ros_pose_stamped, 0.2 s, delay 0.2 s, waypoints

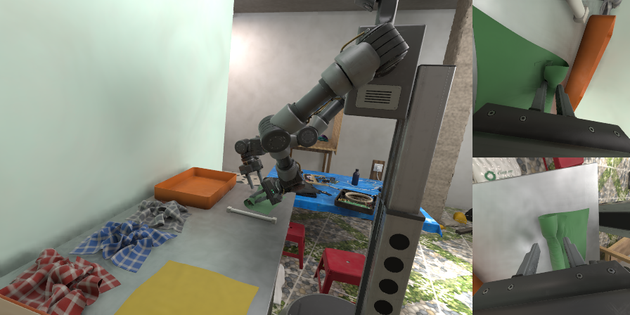R 477 -109 48, -43 -1 -90, -90 -3 43, 46. L 448 28 25, 82 3 -57, 57 2 82, 19. Base. Camera 143 1082 452, 35 -91 -21, -92 -38 8
right_pose: {position: {x: 0.4775, y: -0.1088, z: 0.0476}, orientation: {x: 0.702, y: -0.676, z: -0.156, w: 0.159}}
right_gripper: {position: 0.0463}
left_pose: {position: {x: 0.4482, y: 0.0282, z: 0.0253}, orientation: {x: 0.615, y: 0.638, z: 0.332, w: 0.324}}
left_gripper: {position: 0.0186}
base: {forward: 0.0000, left: 0.0000, turn_left: 0.000}

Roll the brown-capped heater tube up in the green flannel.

right_pose: {position: {x: 0.4727, y: -0.1085, z: 0.0284}, orientation: {x: 0.702, y: -0.677, z: -0.155, w: 0.158}}
left_pose: {position: {x: 0.4493, y: 0.0281, z: 0.0245}, orientation: {x: 0.615, y: 0.639, z: 0.330, w: 0.323}}
left_gripper: {position: 0.0159}
